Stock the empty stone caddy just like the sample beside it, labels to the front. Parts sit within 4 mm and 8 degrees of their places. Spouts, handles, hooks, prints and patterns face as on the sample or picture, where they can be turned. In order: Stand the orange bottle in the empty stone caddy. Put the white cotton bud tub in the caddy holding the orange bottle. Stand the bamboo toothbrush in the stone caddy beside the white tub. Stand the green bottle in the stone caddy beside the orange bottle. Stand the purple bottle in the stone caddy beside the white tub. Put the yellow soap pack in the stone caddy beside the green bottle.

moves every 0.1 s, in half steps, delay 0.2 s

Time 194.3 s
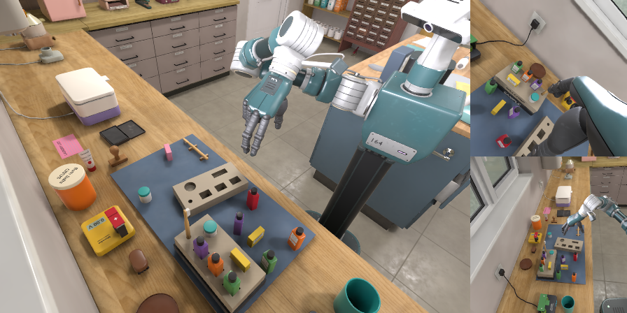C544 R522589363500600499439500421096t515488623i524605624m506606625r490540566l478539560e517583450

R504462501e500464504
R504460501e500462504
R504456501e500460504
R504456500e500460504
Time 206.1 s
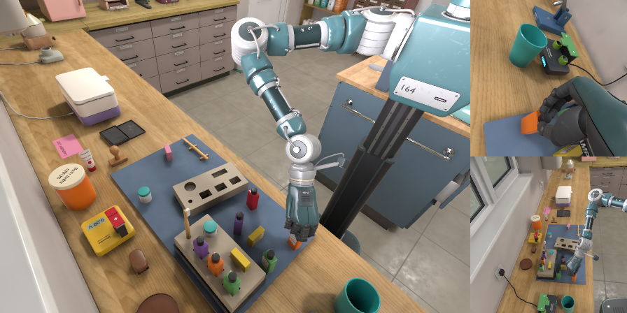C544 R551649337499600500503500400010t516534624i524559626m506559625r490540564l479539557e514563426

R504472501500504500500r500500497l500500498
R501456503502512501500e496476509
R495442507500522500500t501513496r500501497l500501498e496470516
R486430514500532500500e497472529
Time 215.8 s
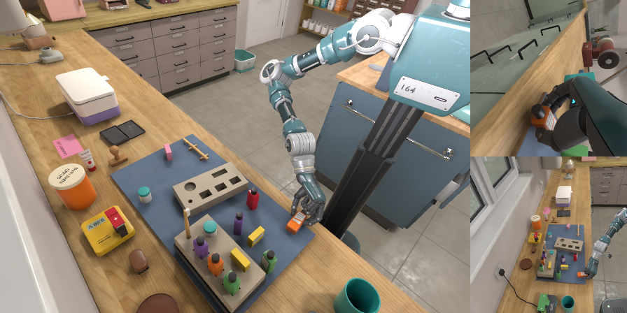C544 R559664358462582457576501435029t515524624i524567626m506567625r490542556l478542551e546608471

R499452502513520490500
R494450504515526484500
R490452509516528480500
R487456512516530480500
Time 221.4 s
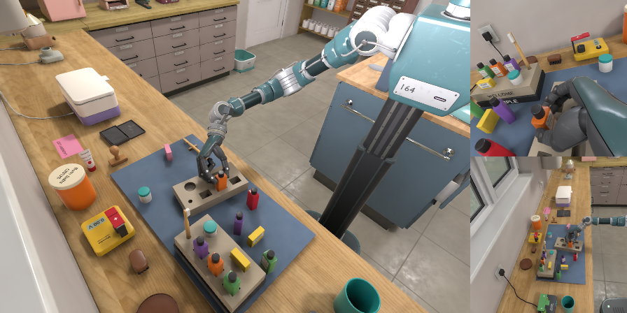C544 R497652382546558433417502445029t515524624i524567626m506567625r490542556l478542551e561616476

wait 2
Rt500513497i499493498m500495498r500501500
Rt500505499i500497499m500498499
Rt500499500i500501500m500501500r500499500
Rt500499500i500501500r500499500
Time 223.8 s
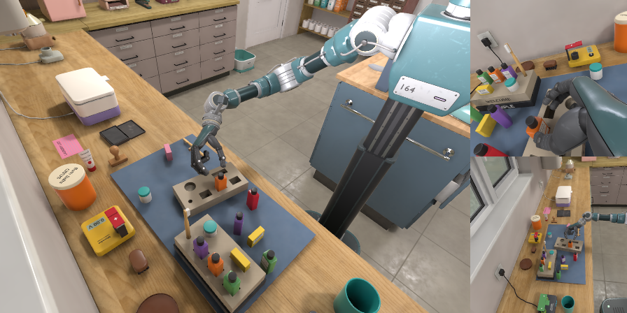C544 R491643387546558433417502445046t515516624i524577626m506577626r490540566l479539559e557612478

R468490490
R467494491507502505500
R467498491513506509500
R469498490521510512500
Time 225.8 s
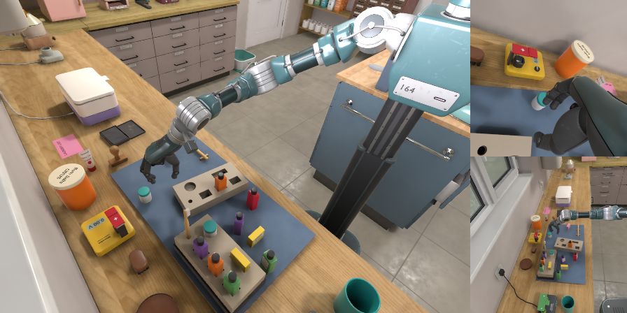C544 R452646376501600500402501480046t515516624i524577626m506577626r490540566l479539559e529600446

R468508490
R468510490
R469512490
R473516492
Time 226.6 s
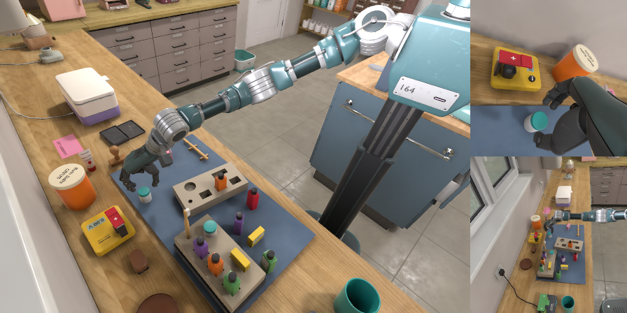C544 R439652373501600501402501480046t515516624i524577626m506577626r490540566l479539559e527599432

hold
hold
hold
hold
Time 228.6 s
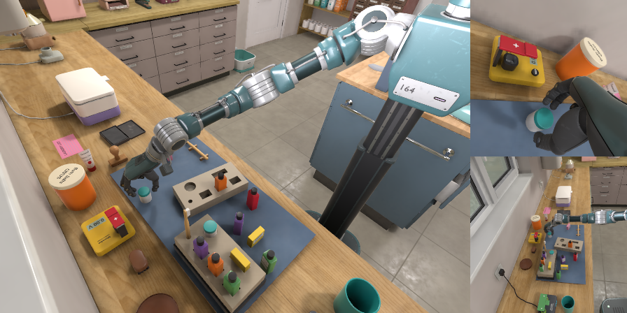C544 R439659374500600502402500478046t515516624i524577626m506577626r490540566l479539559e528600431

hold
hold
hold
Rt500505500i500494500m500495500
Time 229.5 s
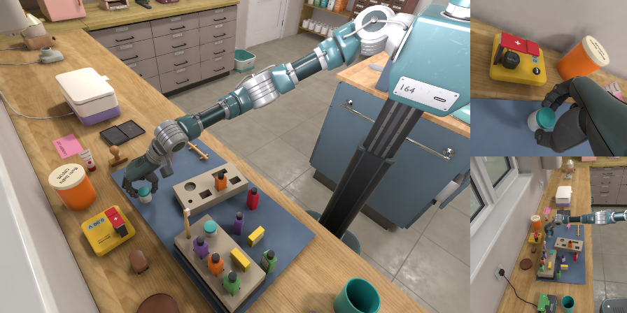C544 R439660374500600502402500478033t515522624i524569626m506571626r490540566l479539559e528600430

Rt500499500m500494500
Rt500504499i499495499m500499499
Rt501511498i499493498m500498498r500500498l500500499
Rt501514497i499493498m500497498r500500497l500500497
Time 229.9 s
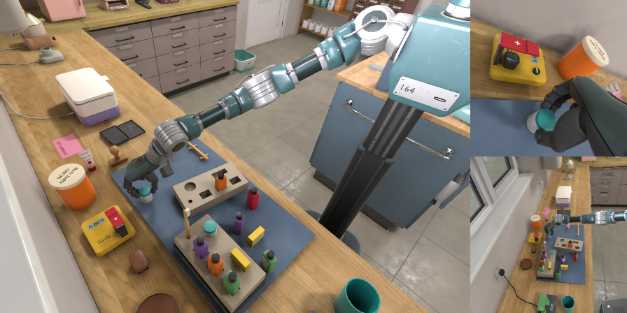C544 R439660374500600502402500478031t515521625i524566626m506566626r490540566l479539559e528600430

R504494500r500500497l501500497
R504486500i499493498m500496499r500500497
R506470502i499492498r500500497l501501498
R509456504r500500497l500500498
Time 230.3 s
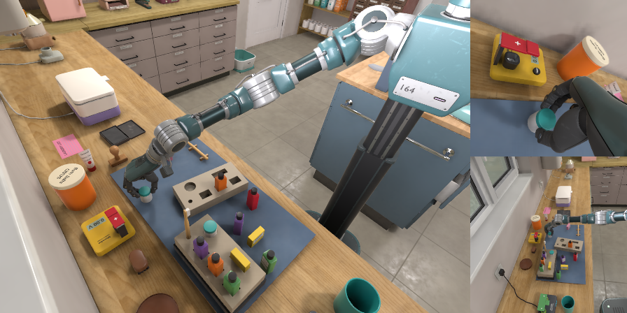C544 R439659374500600502402500478029t515523624i524566626m506567625r490540563l479539556e528600431

R522446504r500500497l500500498
R538442508m500495498r500501497l500500498
R555452513t502513497l500501498e502496556
R569470516t502515497i498491498m500494498r500501498l500501498
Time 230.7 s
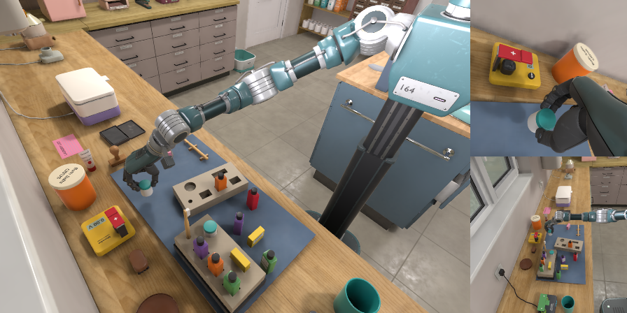C544 R442649375499600502402500478028t515523624i525566626m506567625r490540559l479540553e527599437

R577484517r500501498
R580490516l500501499
R580490516r499501499
R580494516
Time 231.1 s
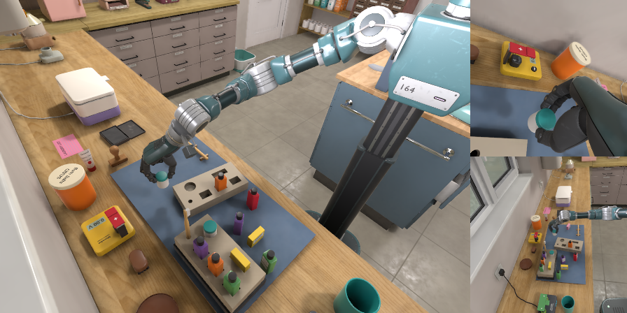C544 R459644378499600502402499478028t515523624i524566626m507567625r490542557l478541551e530600451

R571500515499500497500
R559514514
R541522510
R520524503
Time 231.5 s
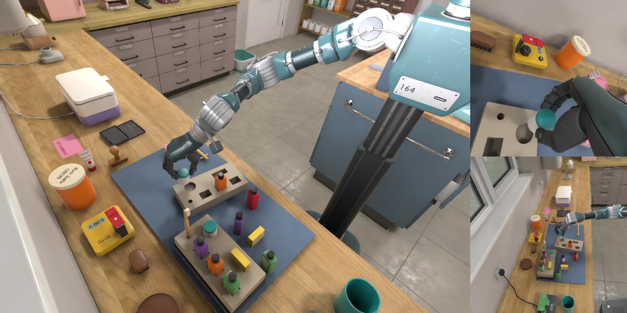C544 R472646381500600502402500478028t515523624i524566626m507567625r490542556l478541551e533600460

R507516498
R504508500
hold
hold
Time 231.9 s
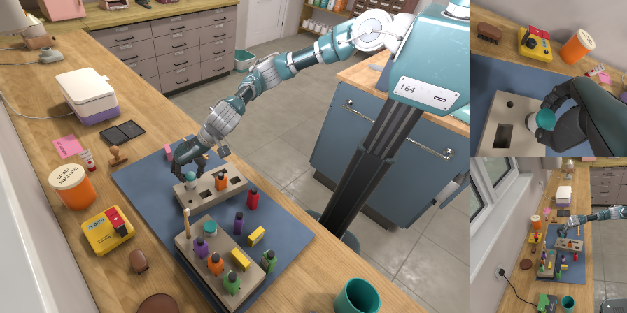C544 R474649381500600502402500478028t515523624i524566626m507567625r490542556l478541551e534602461

hold
R498502499497500497500
R494506498495500496500
R494508498494500498500
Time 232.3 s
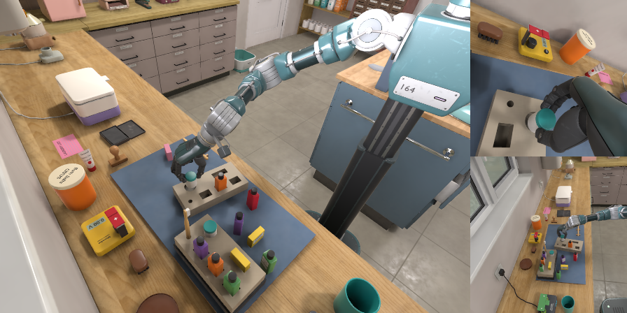C544 R473649381501600501402501478028t515523624i524566626m507567625r490542556l478541551e534602461

R500508500
R504510501
R504510501
R504512501
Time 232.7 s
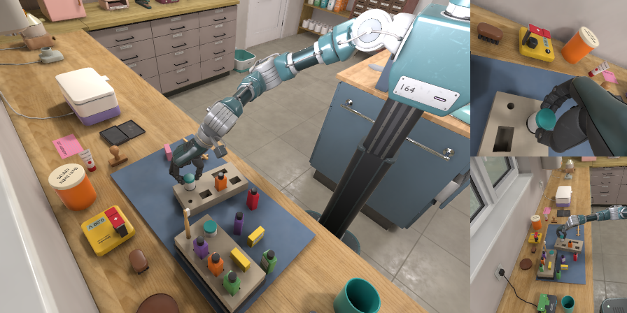C544 R473652381502600499402502478028t515523624i524566626m507567625r490542556l478541551e535602461

R503514499
R503514499
R503510499
hold
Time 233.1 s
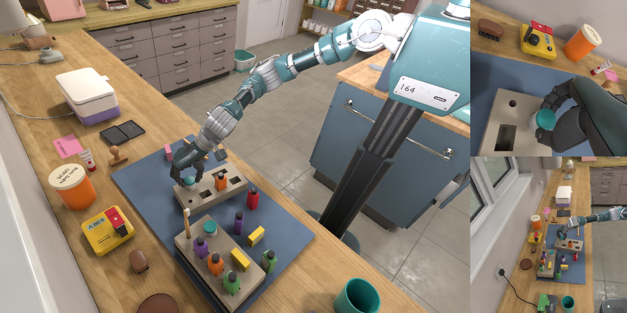C544 R472655381502600499402502478028t515523624i524566626m507567625r490542556l478541551e536604461

hold
Rt501512498i499493498m499496499r500501499
Rt500504500i500497500m500499500r500501500
Rt500499500i500501500m500501500r500499500
Rt500499500i500501500r500499500
R504502501t500498500i500502500m500502500
Rt500498500i500502500m500503500
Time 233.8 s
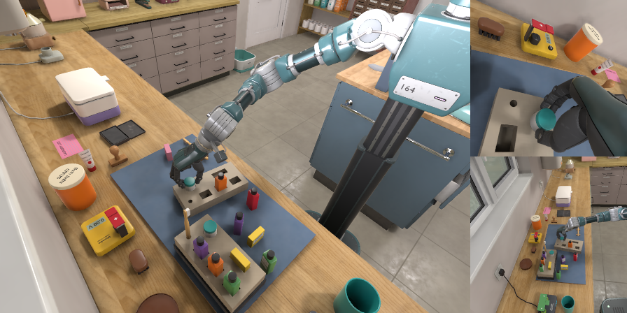C544 R472655381502600499402501478031t515521625i524567626m506568625r490542556l478541551e536604460

Rt500496500i499506500m500505500r500500501l500499501
Rt500498500i499506499r500498503l500499504
Rt500501500r500499506l500499503
Rl501499505
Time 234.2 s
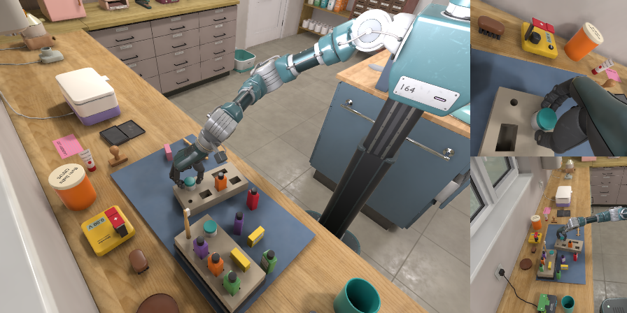C544 R473655381502600499402502478038t515518625i524571626m506572625r490541557l478541552e536604461

R502496501t500499500i500502500m500503500r500500503l501499504
R502490501t500497500i500503500m500504500r500500502l501499504
R504482501500498500500r500500502l500500502e492486505
R504468506497494503500r500500502
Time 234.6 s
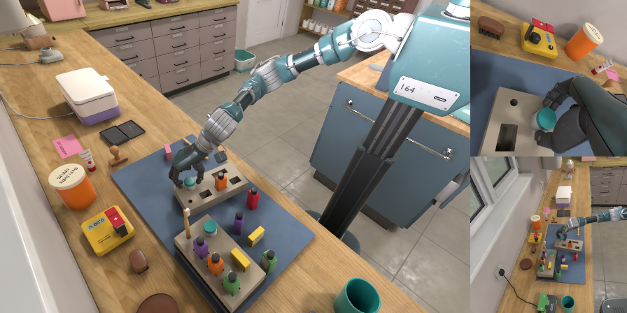C544 R473655381502600499402502478041t515519625i523575625m506575625r490540563l479539558e536604461

R504458517492490505500t500504500i500497500m500497500r500500502l500500501
R504464546487484506500t500510500i500491500m500491500
R503476574484480507500t500512500i500488500m500488500
R502488582483480506500t501503500i500499500m500499500e509402600
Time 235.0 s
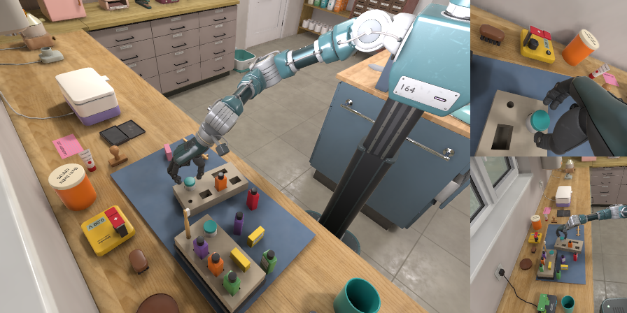C544 R473648383500600495404498473041t515519625i523575625m506575625r490540565l478539559e535597470

R505496575483484504500t501508498i500497499m500497499r500500499l501500498e512410580
R504500568485484505500t500503500i500496500m500496500r500500501l501500500e529448565
R504502572485482505500t500504499i500496499m500496499r501500500e550486560
R503504587485482505500t500507498i499495499m500496499r500501498l500500498e561498560
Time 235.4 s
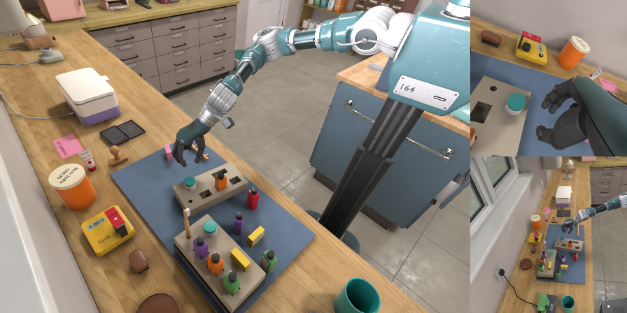C544 R473646399497599483408491461023t515529624i524568625m506568625r490540565l479539559e539581487

R500502588485484505500t500499500i500501500m499500500r500500501l500500501e553492551
R500502577485486505500t500503500i500499500m500498500r499500500l500500499e537482538
R498502566488486504500t500496502i501501501m500500501r500500501l500500501e530490527
R497506563490488505500t500501500i500499500m500499500e542526518
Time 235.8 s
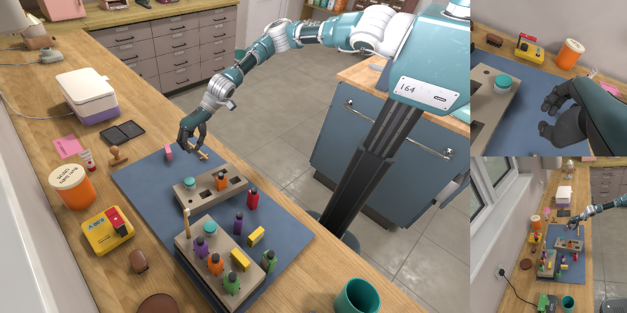C544 R473647416497595470415482450016t515532623i523564625m506564625r490540566l479539559e550579498

R500518562488486504500t500497501i500500501m500501501e558578501
R503530559484482502500t500498500e558606482
R504542545480478501500
R504550529480476501500
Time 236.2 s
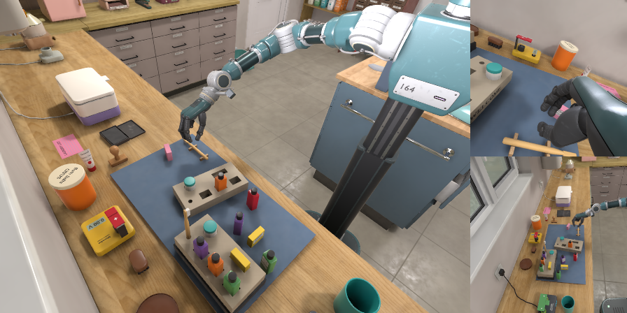C544 R472650429499592461421475443018t515531624i524564626m506564626r490541566l479539559e561591499

R502544511483478500500
R502532501487482501500
R501516496493490502500
hold
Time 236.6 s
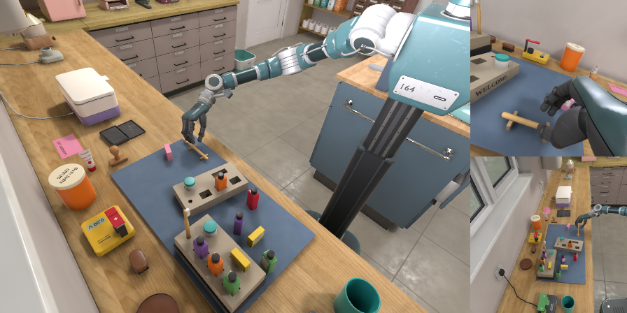C544 R472658433505587450430468437019t515530624i524564626m506564626r490541566l479539559e562606490

R503498499500498500500
hold
hold
hold
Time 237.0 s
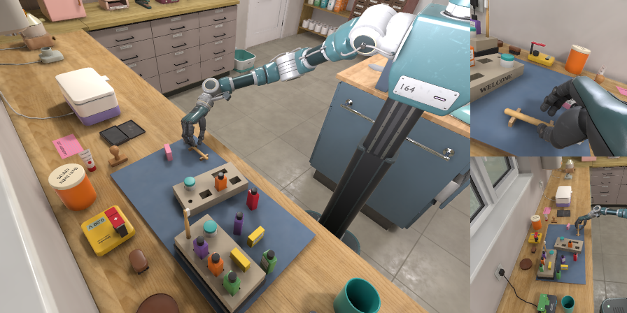C544 R473660433507585448432466435019t515530624i524564626m506564626r490541566l479539559e561606488

hold
R506500496
R507502494502500501500
R505506491
R506510490502500501500
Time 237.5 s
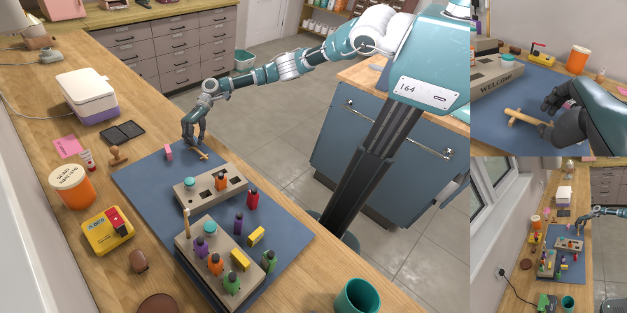C544 R473660432507586449432466435019t515530624i524564626m506564626r490541566l479539559e562607488

R504512491
R503514493
R502514494
R504514495
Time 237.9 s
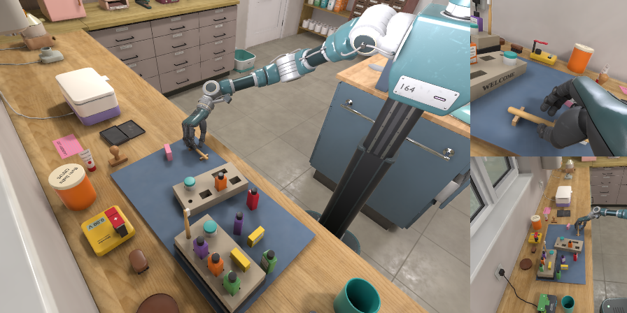C544 R473662431507586449432467434019t515530624i524564626m506564626r490541566l479539559e562608487

R504510495
R503506497
hold
hold
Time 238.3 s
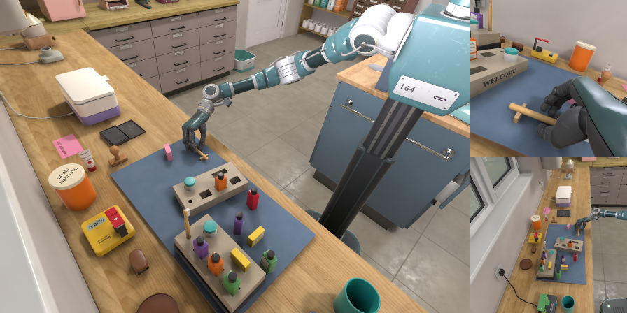C544 R473665430507586449432467434019t515530624i524564626m506564626r490541566l479539559e561609486

Rt499501501i500496500m500496500
R503502497t499504501i500494500m500494500
Ri500493499m500494499
Rt500506500i500493500m500494500
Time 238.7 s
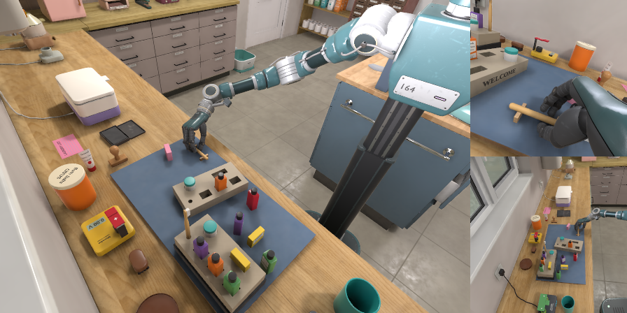C544 R474665430507586449432467434014t515532625i524560626m506561626r490541566l479539559e561609486

Rt500506500i500499500m500499500
Rt500504499i500498499m500499499
Rt500509497i499495498m500497498r500500499l500500499
Rt501513495i498492497m500493497r500500497l501500497
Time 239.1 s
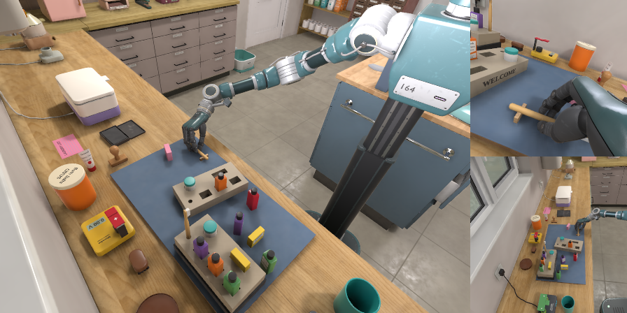C544 R474665430507586449432467434008t516535626i524558626m506558626r490541566l479539559e561609486

Rt501515495i498491497m499493497
R503492499t501514495r500500497l501501497
R503482499502500501500t501513495i499492497r500500497
R503462499509502505500t501511496i499493497m500495497l500500498e500472528
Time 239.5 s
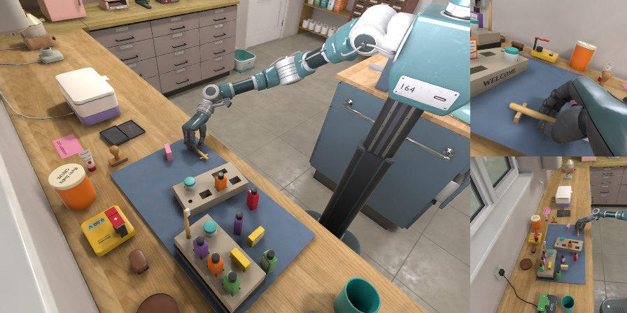C544 R474665430507586449432467434006t515536625i524557626m506557625r490540562l479539556e562609486

R503446497515502510500t501510497i499494498m500496498r500500497l500500498e501456541
R504432491522502515500l500500498e498440549
R505426481527502519500r500501497l500501498
R507426466530502522500l500501498
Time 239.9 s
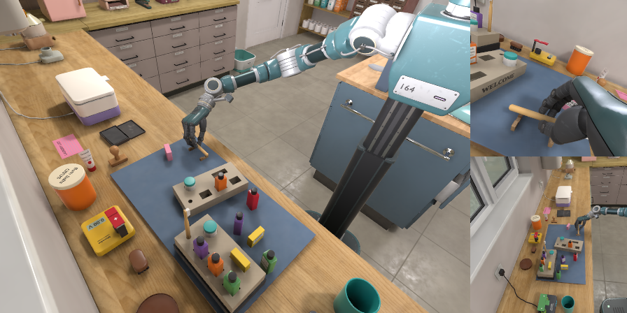C544 R473656429501591458433469432006t515536624i524557626m506557625r490540559l479540553e562600494

R508434452530500522500e465414529
R509448437529500520500i498494498r499501499l500501499e458436508
R511462427527502519500e459464490
R511472423526502521500e461496474
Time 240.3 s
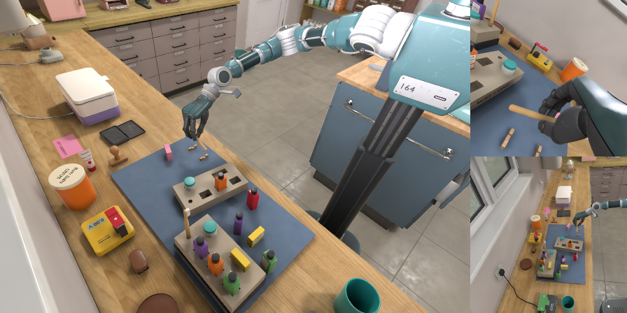C544 R474643421486597479437475426006t515536624i524557626m506557625r490541557l479541551e556583501

R509480420528502522500r500501499
R508482419530502522500
R508484419530502522500
R508484419529502524500
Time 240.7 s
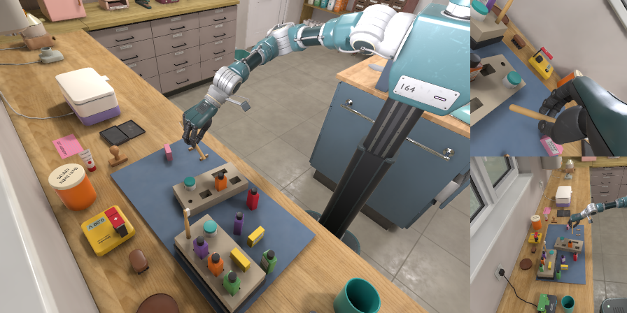C544 R475638406471596500440481423006t515536624i524557626m506557625r490543556l478542551e548585493

R507486421529502524500
R507486421529502524500
R508486419529502524500
R510486418529500524500
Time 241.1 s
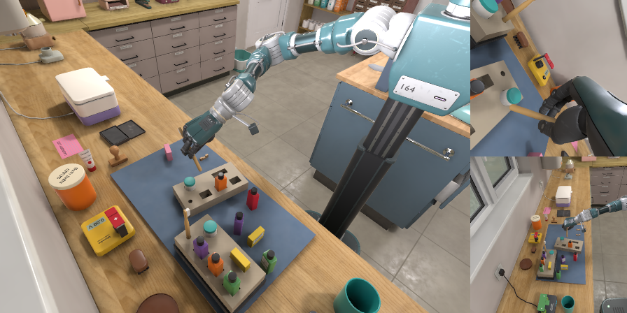C544 R474635390455587520441488420006t515536624i524557626m506557625r490543556l478542551e538592478

R510490418527500523500
R509502420527502525500
R507516426527502525500
R507532443529502526500
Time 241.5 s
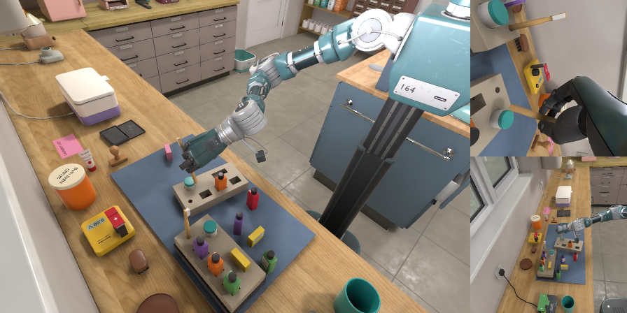C544 R475633374442572538441495420006t515536624i524557626m506557625r490543556l478542551e535605456

R506544464527500525500
R506542483522500521500
R506530496518500515500
R504514500510500508500
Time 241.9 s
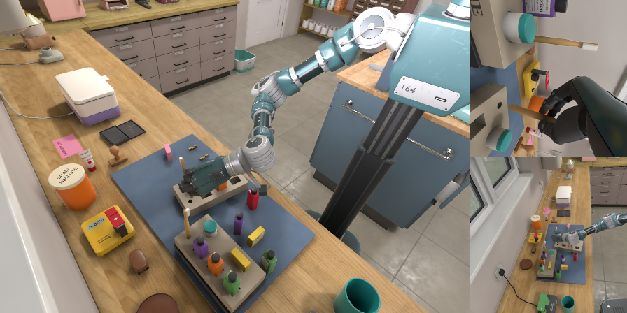C544 R475641366431551551441500420006t515536624i524557626m506557625r490543556l478542551e537611442

R503504499503500503500
hold
hold
R502502501499500508500
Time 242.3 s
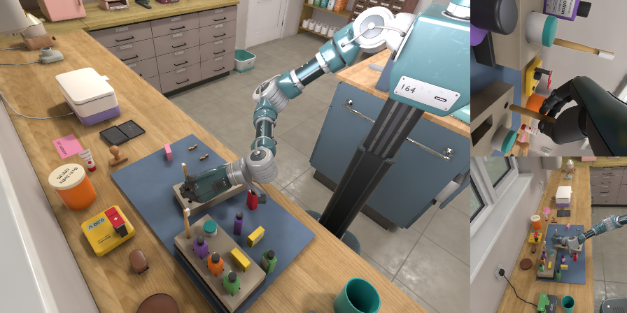C544 R475642366430548553440501420006t515536624i524557626m506557625r490543556l478542551e538612440

R502508501501502513500
R504512501500502511500
R504510501
R504510501
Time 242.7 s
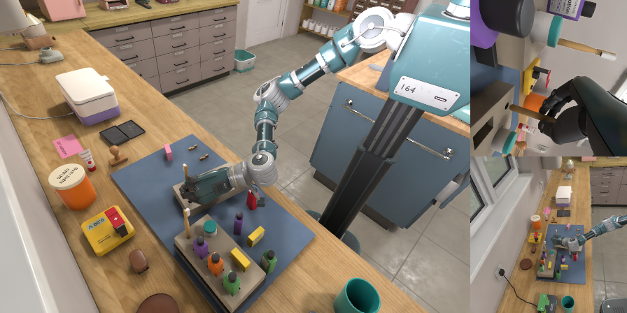C544 R475644366427543553440498420006t515536624i524557626m506557625r490543556l478542551e539614440

R504510501
R504514501
R502516501t502512496i499492497m500495498
R501512503t503513496i499491497
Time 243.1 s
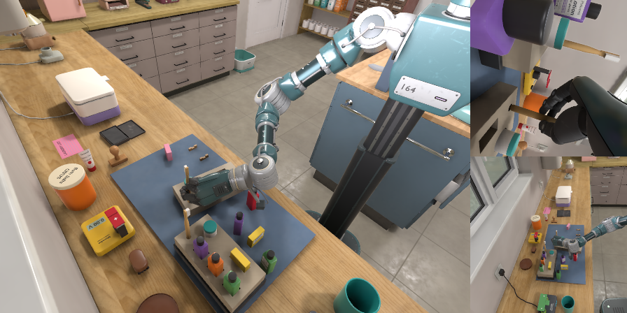C544 R475646366427543553440497420006t514536624i523557626m506556625r490543556l478542551e540614440

Rt504514495i498491496
hold
hold
R504508501i498490496
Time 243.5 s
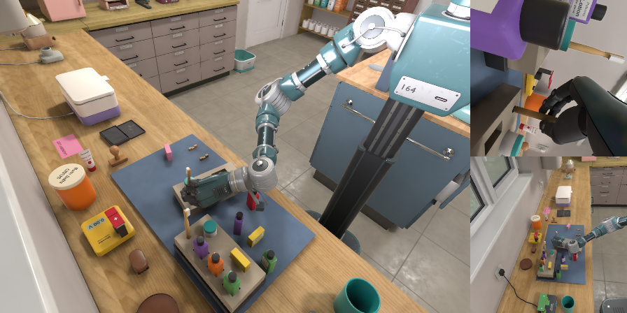C544 R475647366427543553440497420004t514537624i523557625m506555624r490543556l478542551e540615440

R504516501
R504520500t503507498i499491497
R505520498t503508498m500499500
R507518498m500499499
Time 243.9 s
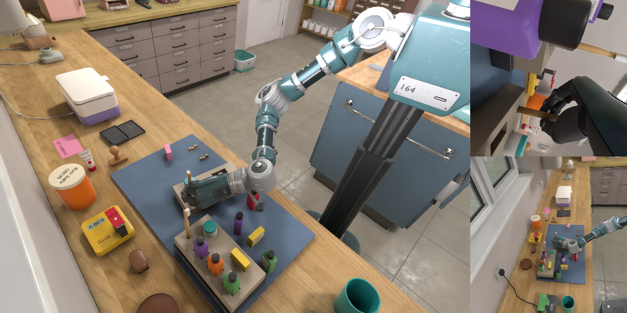C544 R475650366427543553440497420000t515539623i523556625m506552623r490543556l478542551e541615440

R507514498t503510497i498490497m500499499
R507512498m500499500
R505506498
hold
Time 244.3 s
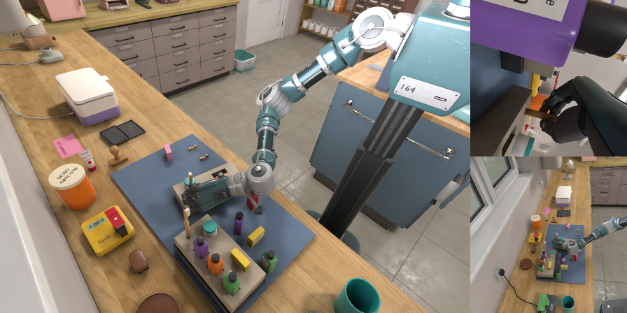C544 R475652366427543554440497420000t513539624i523555625m506551622r490543556l478542551e542616439

Rt505511496
Rt504508497i499493497
Rt501503499i500498499
Rt500499500i500501500m500501500
Rt500499500i500501500m500502500
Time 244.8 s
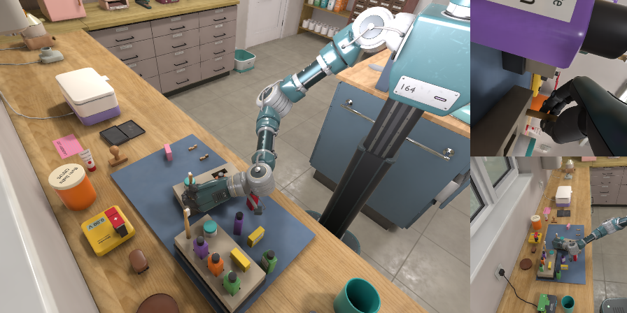C544 R475652366427543554440497420000t513538624i523556625m506551623r490543556l478542551e542616439

Rt501499500i500501500m500503500
Rt501499500i500502500m500503500
Rt501496500i500505500m500506501r500499501l500499501
Rt502495500m500508501r500497503l500499504
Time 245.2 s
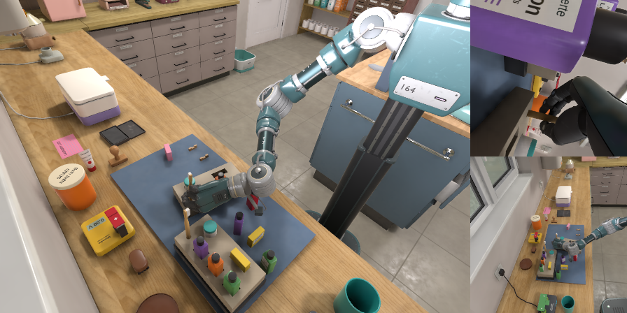C544 R475653366427543553440497420006t513535624i524558626m506554623r490543556l478542551e542616439

Rm500507501r500498506l500499503
Rt501499500m500503501l501499505
Rt500499501i500502500m500502501r500500503l501499504
R507494498r500500502l501499504
